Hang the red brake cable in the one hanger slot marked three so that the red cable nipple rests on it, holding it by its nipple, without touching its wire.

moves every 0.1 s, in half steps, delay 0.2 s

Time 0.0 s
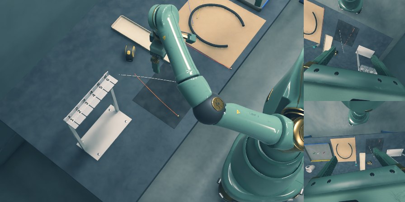C565 R590772475500600499453499412110e639747520 L504791425500600501453501412110e535759363

hold
B497499494
B491496479
L504498500 B483493462
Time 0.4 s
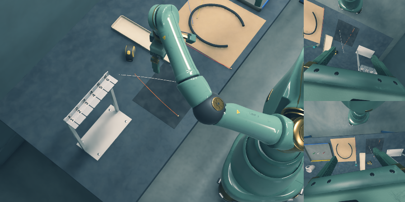C565 R590772475500600500453499412110e639747520 L504791426500600501453501412110e535759363

R510498502 B478490449
B475489443
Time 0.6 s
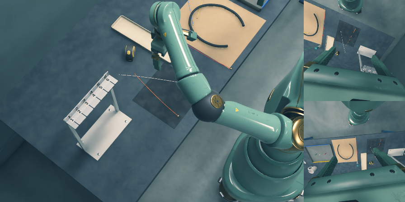C565 R594772476500600500450500414110e643747520 L507792430501600501450501413110e535759366

B477491448
B483493461
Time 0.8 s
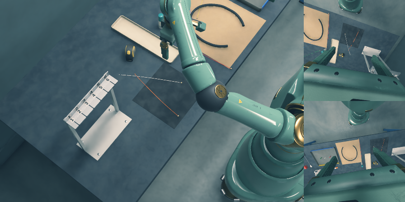C565 R607772480500600499443499418110e657747519 L516791441500600501443501418110e538759373

B491496479
hold
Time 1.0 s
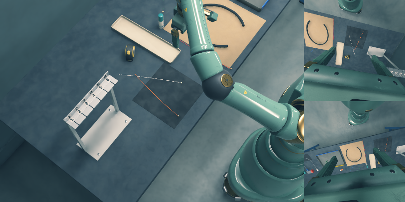C565 R618772482499600499437499422110e671747516 L525791450500600500437500422110e541759381

hold
hold
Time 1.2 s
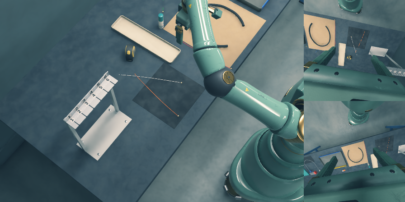C565 R621772482499600500435499424110e677747515 L527791452500600500436500424110e543759384

hold
hold
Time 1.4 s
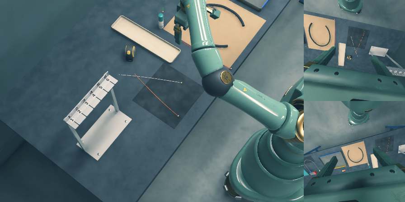C565 R620772482500600499435499424110e678747515 L526792452500600500436501424110e543759384

hold
R500500500
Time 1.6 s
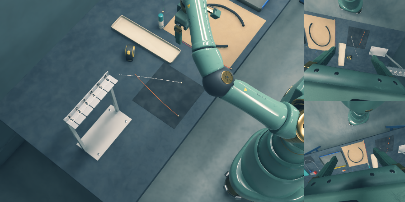C565 R620772482500600500435499424110e678747515 L526791452500600500436501424110e543759384

hold
hold
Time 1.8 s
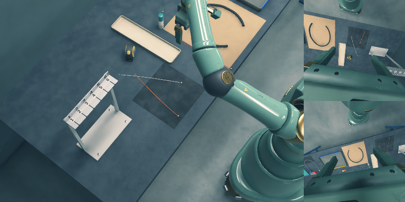C565 R620772482500600500435499424110e678747515 L526791452500600501436501424110e543759384

hold
L506510504
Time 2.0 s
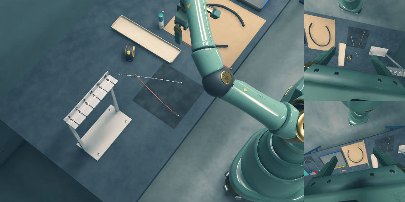C565 R620772482500600500435499424110e678747515 L526791452500600500436501424110e543759384

L514526510498500500496
L526550521496498498500
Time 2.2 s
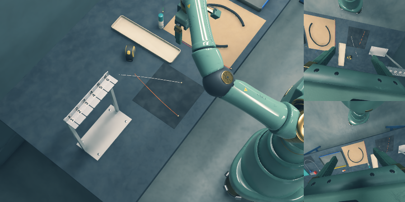C565 R620772482500600500435499424110e678747515 L526791452500600501436501424110e543759384

L537570531496498498489
L547592539496498498500
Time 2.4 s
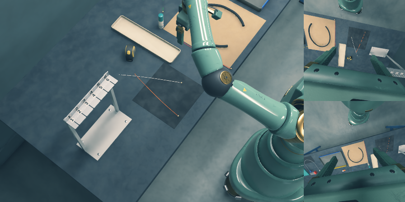C565 R620772482500600500435499424110e678747515 L528795453500600500436500423106e542760385

L555604541498498498487
L559608539498498498500
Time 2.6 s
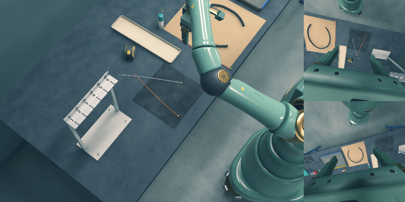C565 R620772482500600500435499424110e678747515 L532804457501600498436499423095e542763387

L559608539498498498485
L561608537
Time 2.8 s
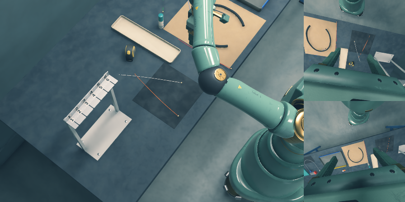C565 R620772482500600500435499424110e678747515 L538815461502600497437499422082e541768390

L563610535500498498487
L563610533
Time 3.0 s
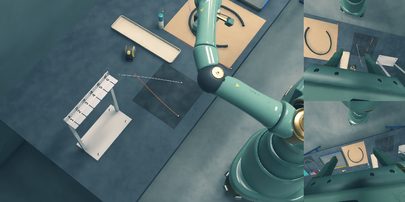C565 R620772482500600500435499424110e678747515 L544827465503600495438498422067e540773394

L565610531502498500491
L567608527502496500500
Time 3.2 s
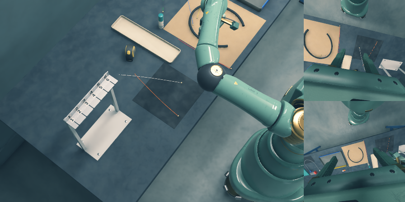C565 R620772482500600500435499424110e678747515 L551839469503600495438498421054e541779399

L568608523502496502497e517568536
L568608521
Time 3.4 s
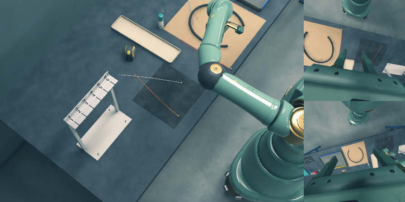C565 R620772482500600500435499424110e678747515 L558850472503600495439498421045e542785403

L568610519504496502500
L566610517
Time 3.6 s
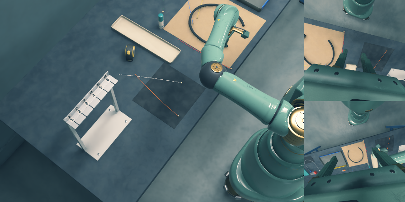C565 R620772482500600500435499424110e678747515 L565862475503600495440498420042e544792407

L562612515506494502500
L550608511506494502500
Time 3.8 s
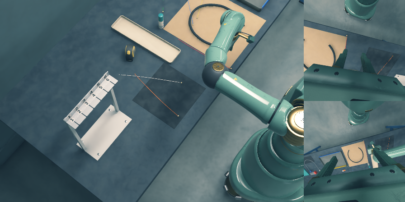C565 R620772482500600500435499424110e678747515 L572874476502600496441498419042e547800411

L538602505504494502500
L524586504504496502500
